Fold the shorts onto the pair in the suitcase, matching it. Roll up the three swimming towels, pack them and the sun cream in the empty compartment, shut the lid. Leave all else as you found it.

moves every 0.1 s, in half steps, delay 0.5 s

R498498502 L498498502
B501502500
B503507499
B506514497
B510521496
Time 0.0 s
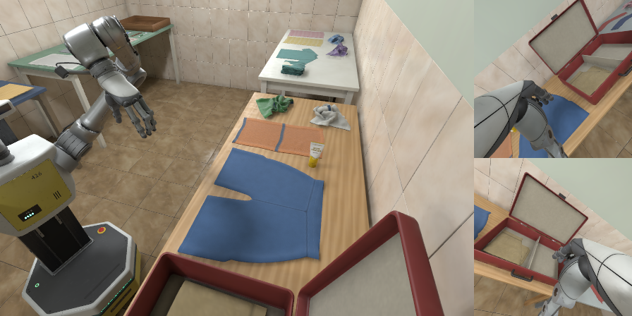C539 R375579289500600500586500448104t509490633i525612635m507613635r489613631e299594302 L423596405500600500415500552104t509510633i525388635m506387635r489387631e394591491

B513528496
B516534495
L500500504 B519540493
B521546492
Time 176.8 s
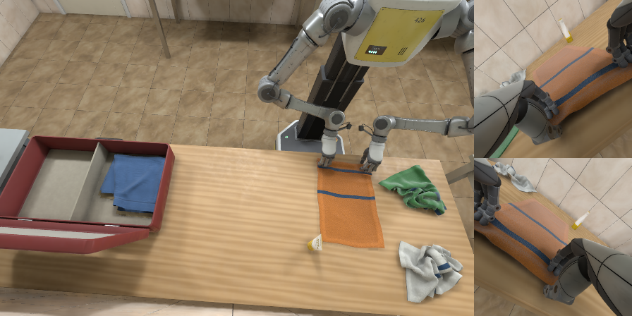C563 R615773387499600493486493401025t515530634i525571635m506571635r489571632e539711450 L663773379499600492514508599019t516467634i525432636m507432635r489431631e738680382

R499502496t501506500i500495500m500496501r500494500 Lt501494500i499508499m500505500r500506500
R499502496t501506500i500494500m500496501r500494499 L502502500t501493500i499508499m500506500r500506500
Rt501507500i500494500m500495500r500494499 Lt500498499i500507498m499506500r500506500
Rt501508500i500494500m500495500r500495499 Li499504499m499507499
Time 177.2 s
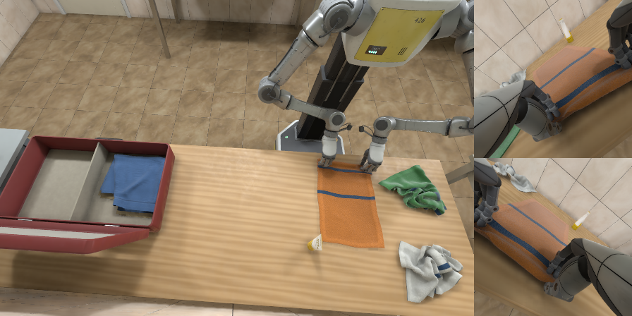C563 R615772386499600493486493401015t516534634i525565636m506565635r489564632e539711449 L663772378499600492514508599009t516463635i525438636m507438635r489437632e739680381

Rt501505499i500493499m500494500 Lt502485495i498508497m499505497
Ri500494498m500493499 L502504502t504467488i495516493m499508495
R500504502t502516496i499494498m500496498 Lt507453478i494524488m499512493
Rt504533488i497488494m499493495 Lt507451474i494527486m499514492
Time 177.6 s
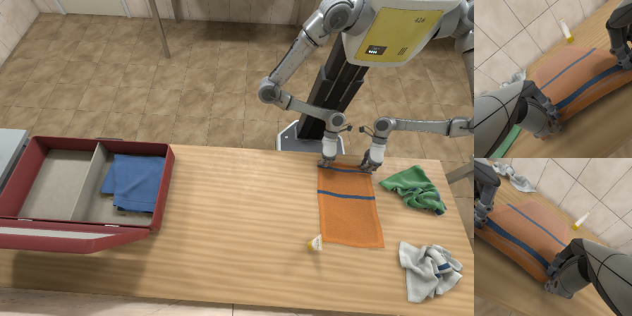C563 R615772384499600493486493401007t516536635i525560636m506560636r489557632e539710449 L663772377499600492514508599003t516461636i525443637m507442636r489444632e739680381

Rt507547478i495481490m499489493 Lt507452474i497528486
Rt507550473i493476487m499487492 Lt507453474r500501500
Rt507548474 Lt507454474i493527486
Rt507547474 Lt507454474
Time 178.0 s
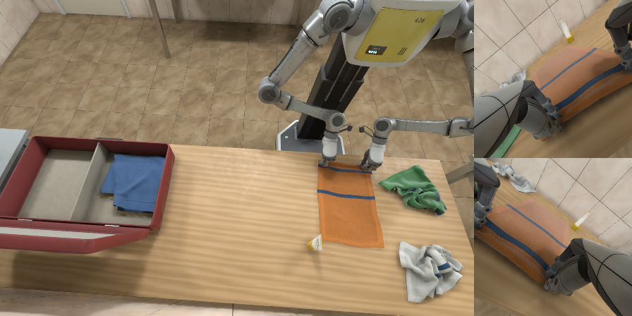C563 R615772384499600493486493401003t516536636i525553635m507556637r489552631e539710448 L663772377499600492514508599002t516462635i524444636m506444636r489448632e739680381

Rt507547474 Lt507454474r500499500
Rt507547474m497486493 Lt507454474
R498500500504500501500t507547474 L502500498504500501500t507454474
R497496496508500499500t507547474 L501496496508500499500t507454474
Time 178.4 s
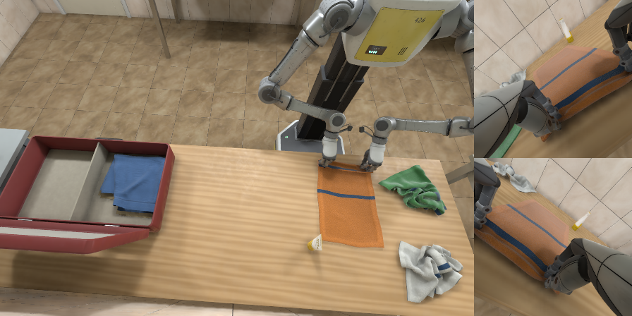C563 R615772384499600493486493401000t517541636i525554636m507556636r489552631e540710448 L663772377499600492514508599000t517459635i525444636m502444636r489449631e739680381

R497492492514500500500t507547474 L501492492514500498500t507454474
R497488490520500499500t507547474 L499486490521500497500t507454474e501462478
R498484488527500497500t507547474 L500482486527500495500t507454474e498450471
R496480483531500496500t507547474 L498480484533500494500t507454474e496442469
R498482482533500494500t507547474 L498482482535500494500t507454474e492440471
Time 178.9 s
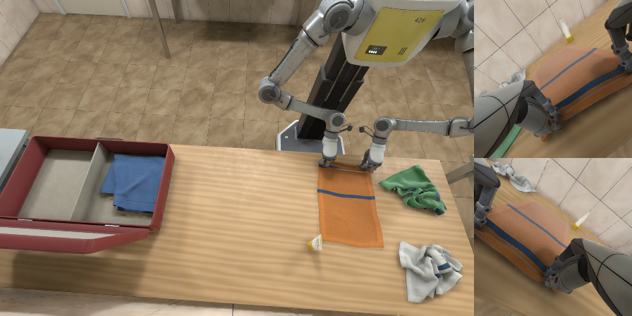C563 R615772384500600495486495401000t517542635i525554636m510557636r489552631e539710448 L663772377499600493514507599000t517459635i525444636m502444636r489450631e739679381

R498486482535500494500t507547474 L498486482535500494500t507454474e486444472
R500490482535500494500t507547474 L498490482535500494500t507454474e479448473
R499490480535500496500t507547474 L499492480535500496500t507454474e473446472
R499492480535500496500t507547474 L499492480535500496500t507454474
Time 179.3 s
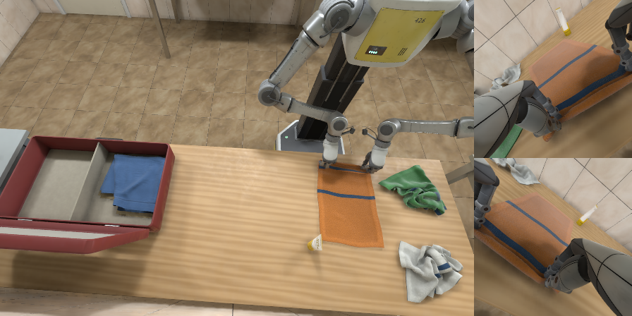C563 R615770382501600509485509402000t517542635i525554636m510557636r489552631e539708442 L663770375501600508514491599000t517459635i525444636m501444636r489450631e739672377

R499496480535500494500t507547474 L499496480535500494500t507454474
R499500480535500494500t507547474e517478448 L499500480533500492500t507454474
R499504480533500496500t507547474 L501502478533500494500t507454474
R498506482529500496500t507547474 L499504480531500496500t507454474
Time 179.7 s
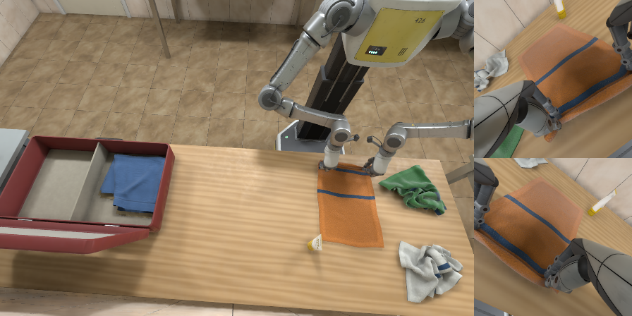C563 R614767379505594535486535407000t517542636i525554636m510557636r489552631e539704432 L663767372505594535513465593000t517459635i526444636m501444636r489450631e737660371

R500508486525500495500t507547474 L498508486527500495500t507454474
R500506488521500497500t507547474 L499508490519500496500t507454474
R499504492514500498500t507547474 L501506494514500498500t507454474
R501502496t507547474 L502502498t507454474
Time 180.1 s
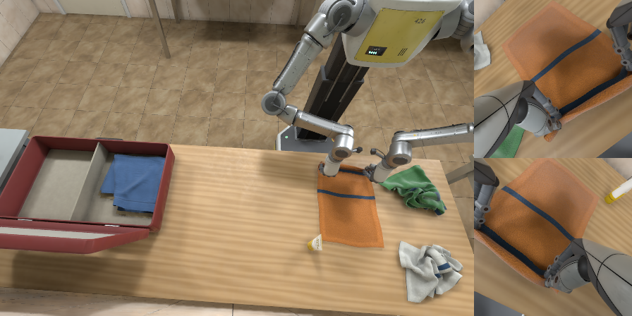C563 R614766375508581559488559420000t517542636i525554636m509557636r489552631e542700421 L663766368508581558511441580000t517459635i526444636m501444636r489450631e728650366

R502500500502500500500t507547474 L502500502502500498500t507454474
Rt507547474 Lt507454474
Rt507547474 Lt507454474
Rt507547474 Lt507454474
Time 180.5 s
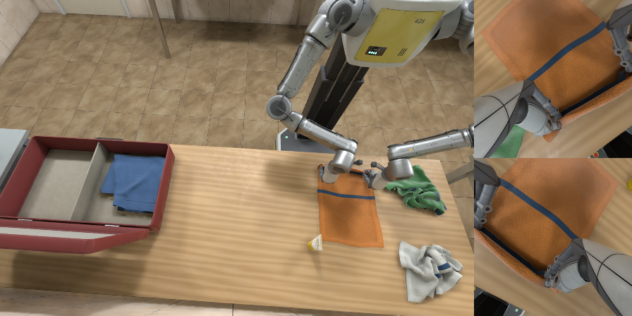C563 R614767372511567574491574434000t517542636i525554636m509557636r489552631e547698413 L662768365510567573510426567000t517459635i526444636m501444636r489450631e720650364

Rt507546474 Lt507454474
Rt507546474 L500498500t507454474
R500500498t507547474 L501498496t507454474
R499500492t507547474 L501498492t507454474
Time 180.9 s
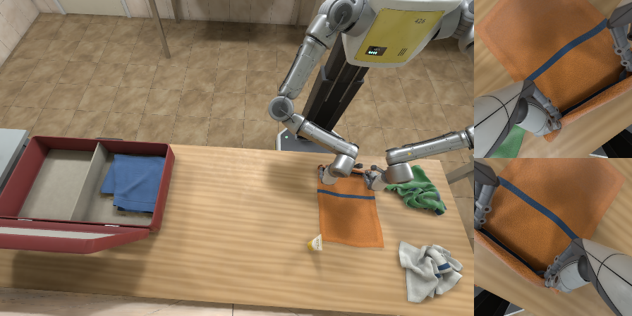C563 R614768371511564576491577437000t517542636i525554636m509557636r489552631e548698412 L662768364510564576509423564000t517458635i526444636m501444636r489450631e719651365

R500498486t507547474 L500498488t507454474e490502501
R500498482t507547474 L498498484t507454474e486504500
R499498480t507547474 L499498480t507454474e488506500
R498498482t507547474 L500500482t507454474
R500498486t507547474 L500498488t507454474
R501498492t507546474 L501498492t507454474
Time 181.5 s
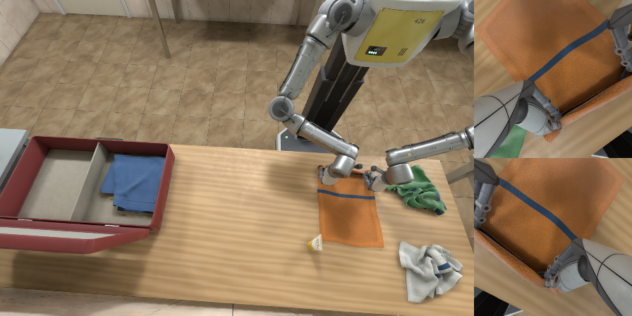C563 R614768370511564576491577437000t517542636i526554636m509557636r489552631e549698411 L662768363510564576509424564000t517458635i526444636m501444636r489450631e719652365

R500498498t507546474 Lt507454474
Rt507547474 Lt507454474
Rt507547474 L500498502t507454474
Rt507547474 Lt507454474
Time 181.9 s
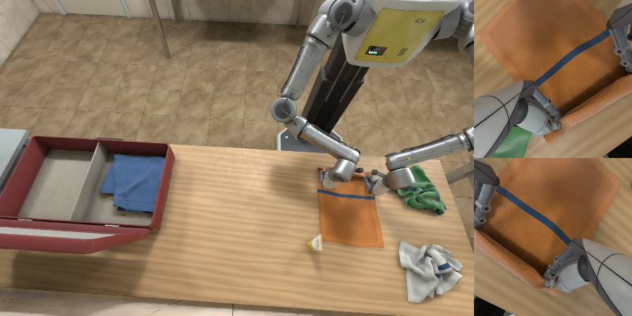C563 R613768366511564576491577437000t517542636i526554636m509557636r489552631e551696409 L662768359510564576509423564000t517458635i526444636m501444636r489450631e717652365

Rt507547474 Lt507454474
Rt507546474 Lt507454474
R500496500t505539479i494480490m496489494r500502501 Lt505461480i494522490m504511494r500496501
Rt502518492i498496497m497499498r500510501 L502496500t502483492i498503498m504501498r500492501
R500496500t499495498i500511500m499509499r500516501 Lt499504498i499491499m504491499r500483501
R500494498t498489499i500517501m500512500r500511500 L500494498t498510499i500486500m503488499r500488500
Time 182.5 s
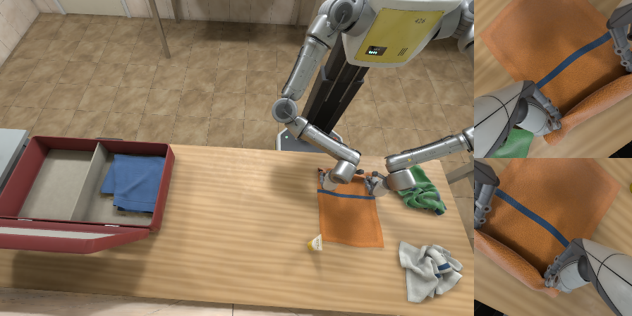C563 R613768364511564576491577436000t517542636i526554636m509557636r489552631e551696408 L662768357510564576509424564000t517458635i526444636m501444636r489450631e716652365

R501494496t498486499i499514499m500512500r500509500 L500494498t498512500i500486499m502488500r500491499
R502494498t498491500i499508499m499506500 L500494498i500492499m501493500r500494500
R502494500t500497500i499501499m500501500 L500494498t500503500i500499499m500498500
R500494500t500501501i500498501 Lt500499500i500502500m500501500
R500496500i500498501 L502496500r500499500
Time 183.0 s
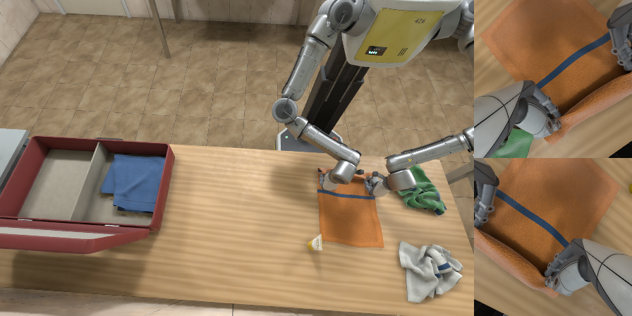C563 R613768364511564576491577436003t517542634i526561636m507562635r489564632e551696408 L662768357510564576509424564004t517459633i525439636m505438635r489438632e717652365

Ri500499500
hold
hold
R501490492496500501500t500499500i500501500m500501500r500502499 L501490494498502500500t500502500i500498500m500498500r500498500
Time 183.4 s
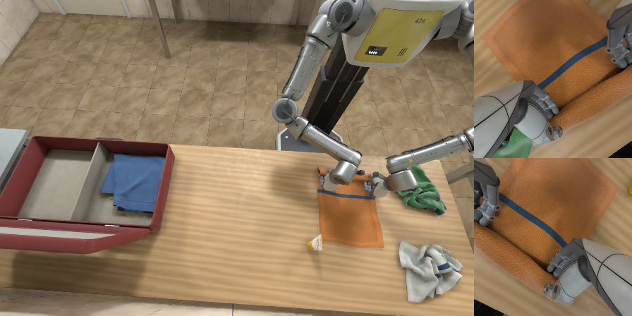C563 R613767363511564576491577436024t515531634i525571635m507570635r489570632e552695407 L662767356510564576509424564024t515469634i525429635m507429635r489430632e716652364

R500478484494500501500t499495500i500505500m500504500r500505499 L500480484494502501500t499506500i500494500m500495500r500494500
R498470482490500501500t499492499i500508500m500508500r500508500 L499470480490500503500t499509500i500491500m500491500r500491500
R498468482486500502500t498490499i500510500m500510500r500510500 L498466484486500502500t498510500i500490500m500490500r500490500
R499468492477500505500t499491500i500509500m500509500r500509500 L501466492475500503500t499508500i500492500m500492500r500492500
